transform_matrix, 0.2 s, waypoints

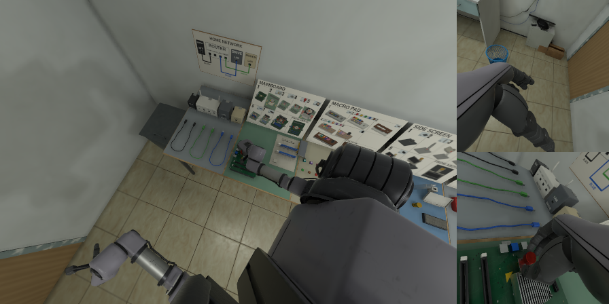R 331 -391 70, -1 0 -100, 89 -46 -1, 26, tips 15 26 124, 22 67 125, 5 67 125, -11 40 66, -27 38 60. L 500 404 282, 74 17 -65, 52 -75 41, 96, tips 15 12 123, 26 -105 124, 5 -106 125, -16 -106 122, -40 -102 103. Base. Camera 193 -45 991, 21 -29 -93, -81 -59 0
right matrix: 0.464 0.886 -0.015 0.331 0.886 -0.464 -0.003 -0.391 -0.010 -0.012 -1.000 0.070; gripper: 0.026; thumb: 0.015 0.026 0.124; index: 0.022 0.067 0.125; middle: 0.005 0.067 0.125; ring: -0.011 0.040 0.066; little: -0.027 0.038 0.060
left matrix: 0.416 0.521 0.745 0.500 0.640 -0.750 0.167 0.404 0.646 0.407 -0.646 0.282; gripper: 0.096; thumb: 0.015 0.012 0.123; index: 0.026 -0.105 0.124; middle: 0.005 -0.106 0.125; ring: -0.016 -0.106 0.122; little: -0.040 -0.102 0.103
base: 0.000 0.000 0.000

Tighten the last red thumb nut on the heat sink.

right matrix: -0.186 0.983 -0.006 0.332 0.983 0.186 0.005 -0.392 0.006 -0.005 -1.000 0.070; ring: -0.012 0.041 0.066; little: -0.027 0.037 0.060
left matrix: 0.416 0.522 0.745 0.501 0.640 -0.750 0.168 0.404 0.646 0.407 -0.646 0.281
